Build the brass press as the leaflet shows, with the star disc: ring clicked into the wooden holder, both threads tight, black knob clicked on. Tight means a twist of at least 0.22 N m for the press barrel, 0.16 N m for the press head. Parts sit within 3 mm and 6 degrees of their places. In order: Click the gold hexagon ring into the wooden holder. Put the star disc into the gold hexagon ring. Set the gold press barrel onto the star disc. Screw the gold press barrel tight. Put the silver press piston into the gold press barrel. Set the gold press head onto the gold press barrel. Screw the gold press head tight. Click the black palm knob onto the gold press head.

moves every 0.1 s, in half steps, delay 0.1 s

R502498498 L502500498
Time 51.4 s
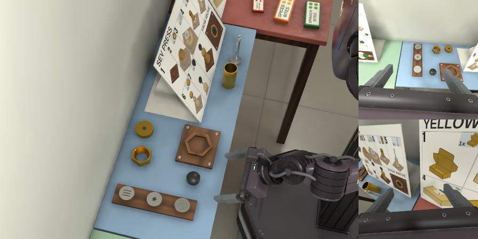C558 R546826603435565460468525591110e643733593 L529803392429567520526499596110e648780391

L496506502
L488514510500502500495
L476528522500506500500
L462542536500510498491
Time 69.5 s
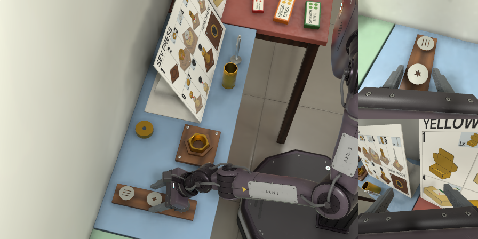C558 R546826604435565460468525591110e643733593 L483869406431572503504500600063e594786372

L502498498500502500497
hold
L502500498500500500497
hold
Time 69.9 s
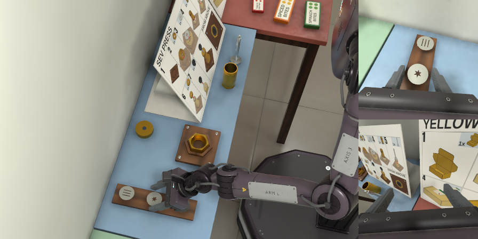C558 R546826604435565460468525591110e643733593 L483869406431572503505500600057e594786372

L500498498500500502497
hold
L502500498500500500497
hold
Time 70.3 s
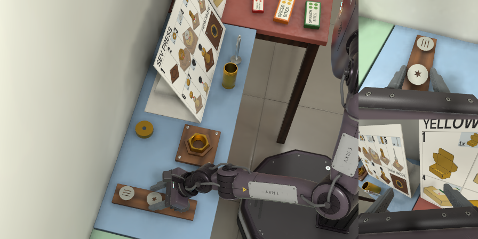C558 R546826604435565460468525591110e643733593 L483869406430571503505500600051e594786372

L502500498500500500497
hold
L502498498500500500497
hold
hold
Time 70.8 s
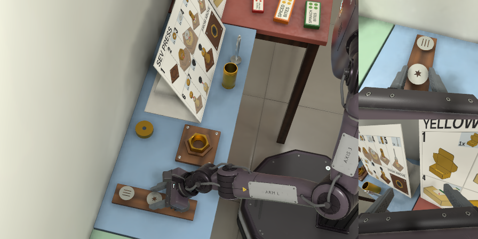C558 R546826604435565460468525591110e643733593 L483869406430572503505501600044e594786372

hold
L500486498
L502472500
L514464514502504500500
L526466532500508500500
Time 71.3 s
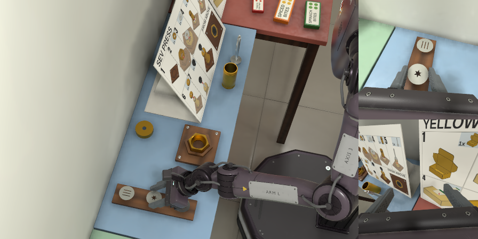C558 R546826604435565460468525591110e643733593 L483866406430572503505501600044e595785370

L538476552500512500500
L548490568500514498500
L554496574500516498500e518506506
L554496576500516500500
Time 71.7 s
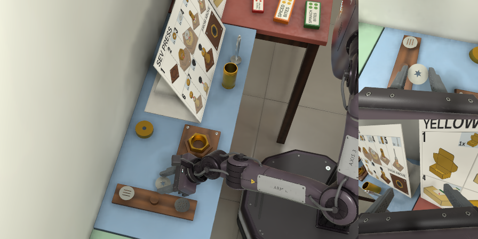C558 R546825604435565460468525591110e643733593 L491861417432572509513500599044e598783368

L554496576502516500500
L552494574502516500500
L552494572500516502500
L554496572500516502500e512512518
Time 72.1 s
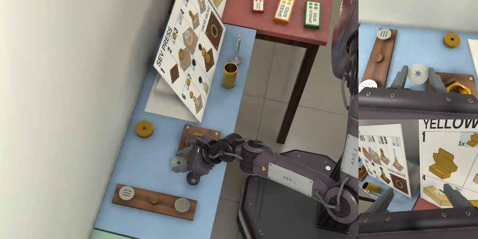C558 R546826604435565460468525591110e643733593 L503860434433573517525500597044e601785369

L552496570500514500500
L548496566502514500500
L536498548502510502500
L524498530500506500500
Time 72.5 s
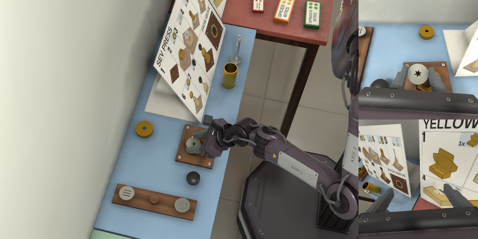C558 R546826604435565460468525591110e643733593 L514860449435572525536500593044e604787372

L512498514500504500500
hold
hold
hold
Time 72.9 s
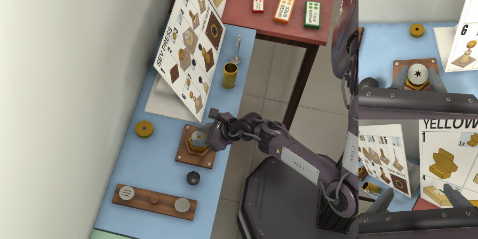C558 R546826604435565460468525591110e643733593 L517859454436572527539500592044e604787373

L502506498
L502514498
L502516498
L502514496
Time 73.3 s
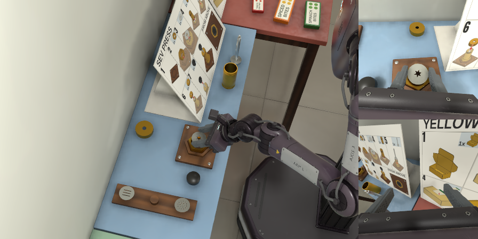C558 R546826604435565460468525591110e643733593 L517862454436572527539500592044e604788374

L500512498
L500510498
L502506498
L502500498500500500514
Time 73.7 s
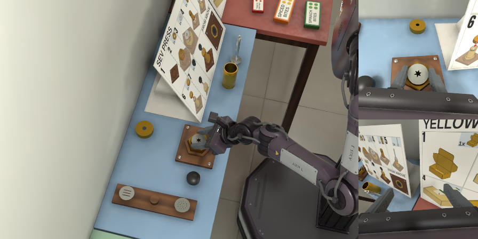C558 R546826604435565460468525591110e643733593 L517864454436572527539500592044e604788375

hold
hold
hold
hold
hold
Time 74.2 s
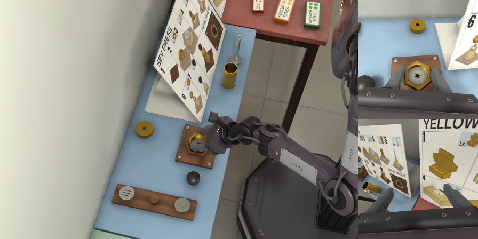C558 R546826604435565460468525591110e643733593 L517864454436572527539500592058e604788375

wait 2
L504486496500498498500
L508472498
L518460514502496490500
L526458536502492482503e510512522
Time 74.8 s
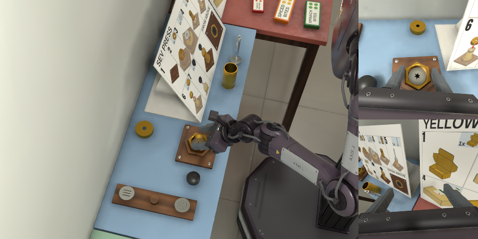C558 R546826604435565460468525591110e643733593 L517861454436573526538500592058e604787373

L534468566500486474500e504528558
L542480592500482466505e490538588
L544482604498480462500e466534594
L544484604496478462507e454526598
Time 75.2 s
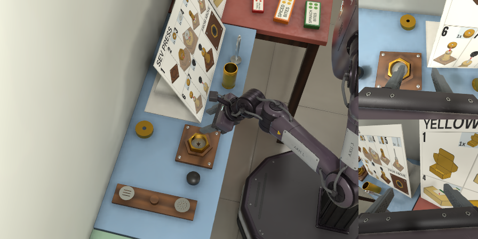C558 R546825603435565460468525591110e643733593 L525855467449583521528493596058e605792384

L544482600496478462500e458518606
L546482600496478462508e466510616
L546480600494476464500e468500624
L546482594492478468500
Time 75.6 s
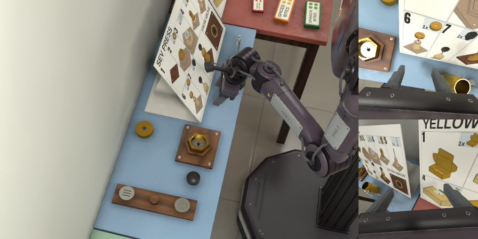C558 R546826604435565460468525591110e643733593 L534851490472595512509490599059e596796407

L528488558494488480500
L510494516e492496518
Le494502492
hold
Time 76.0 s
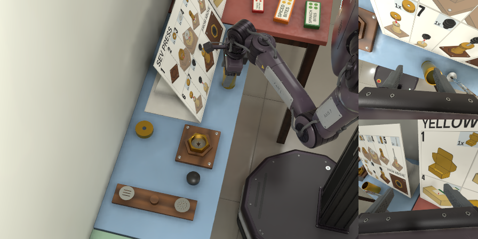C558 R546826604435565460468525591110e643733593 L540849504487599505498495600066e592795422

Le492498500
L502500500
Le486496504
hold
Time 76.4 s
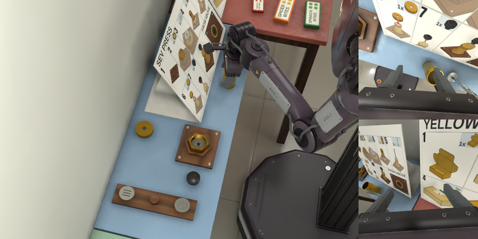C558 R546825603435565460468525591110e643733593 L540849503486599505498494600066e590795420

Le484496506
Le480494510
Le478494512
Le476492514
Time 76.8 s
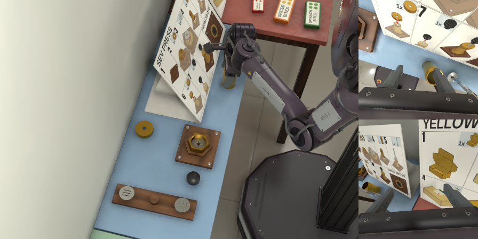C558 R546826604435565460468525591110e643733593 L540849504486599505498494600066e587794421

Le472490516
Le470488516
Le468486514
Le462484514
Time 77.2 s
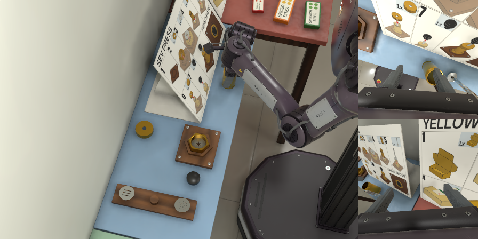C558 R546826604435565460468525591110e643733593 L540849504486599506498494600066e582793423

Le456482512
Le452478510
Le446472508
Le442468506
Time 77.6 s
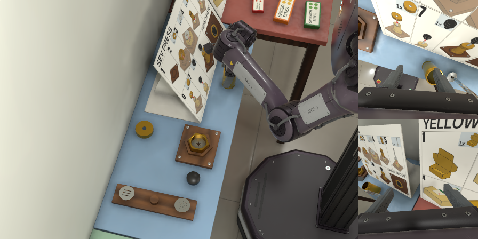C558 R546826604435565460468525591110e643733593 L540849504486599506498494600066e573789424

L502498498e440464504
Le440460504
L506496510500496494503e452460522
L520490542496488484500e482462572
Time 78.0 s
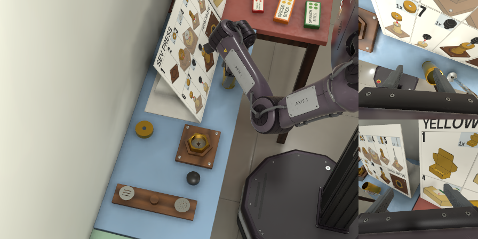C558 R546826604435565460468525591110e643733593 L540849504486599506498494600066e561782424

L530486562492486480500
L528486552494488482500
L518490530496492490500
L508496508
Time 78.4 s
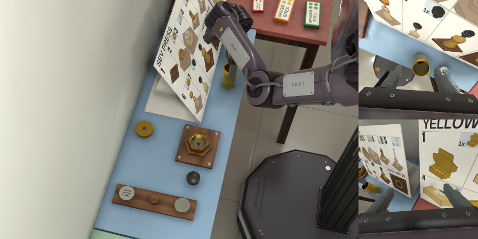C558 R546826604435565460468525591110e643733593 L545847514498600501488499599069e559774440

L502498498
L500498494
hold
L502504498
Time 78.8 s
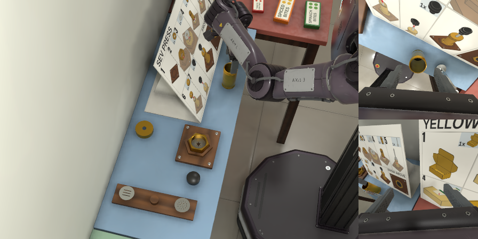C558 R546826603435565460468525591110e643732593 L545847516500600500487500599069e560773442

L502516498500500498500
L502530496502500498497
L502540496
L502542494
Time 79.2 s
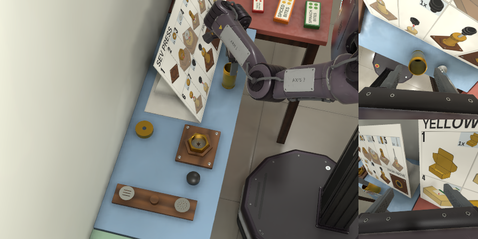C558 R546826604435565460468525591110e643733593 L545850516501600500487500599069e560774442

L502534496
L502524498
L502510498
hold
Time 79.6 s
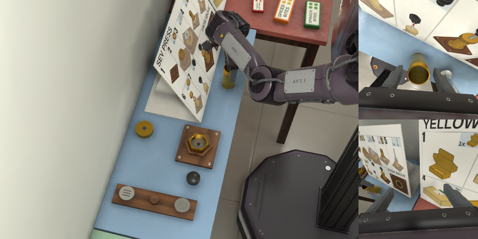C558 R546826604435565460468525591110e643733593 L545858515501600501487500599066e561775441

hold
hold
L502498496500502500500
hold
L504498498500500500500
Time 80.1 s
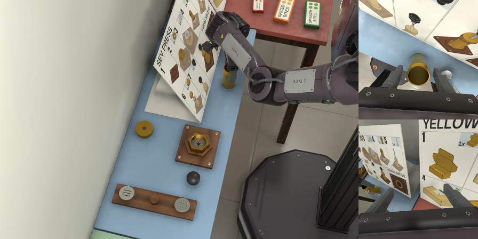C558 R546826604435565460468525591110e643733593 L545859515501600501488499599066e561775441

L506498500500500500494
hold
hold
hold
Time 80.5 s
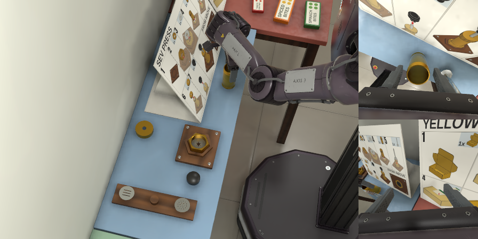C558 R546826604435565460468525591110e643733593 L546859516501600500488500599066e561775442

L502498496500500500494
hold
L502498496500500500494
hold
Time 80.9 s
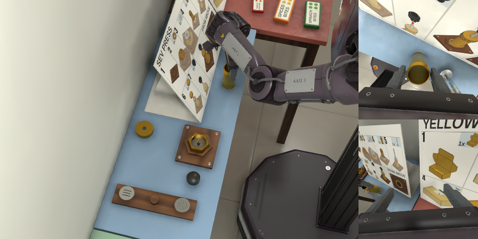C558 R546826604435565460468525591110e643733593 L546859516501600500488500599054e561775442

L500498498500500500494
hold
hold
hold
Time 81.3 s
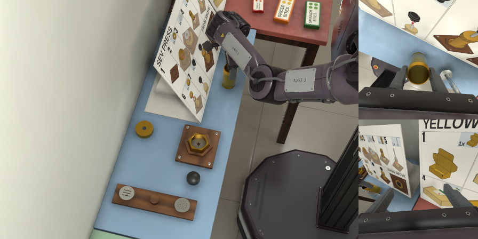C558 R546826604435565460468525591110e643733593 L546859516501600500488500599047e561775442

L502492496502498502494
L502478496
L500460492500494500500
L490442478500482500500
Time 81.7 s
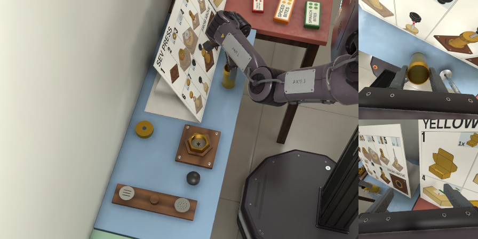C558 R546826604435565460468525591110e643733593 L546857515500600501487499599047e561775441

L482442458502472500500e452472472
L474462436500462500500e424450452
L468480418498454498500e430454440
L466488408498450498500e448468428
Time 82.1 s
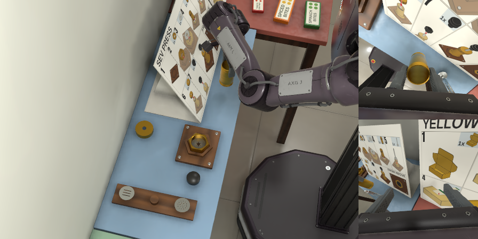C558 R546826604435565460468525591110e643733593 L542847508499600501468498595047e552771433

L460488400498446498500e456468418
L458490396500446498500e462462412
L458494394500448500500e468456412
L458496394498448500500e474452416
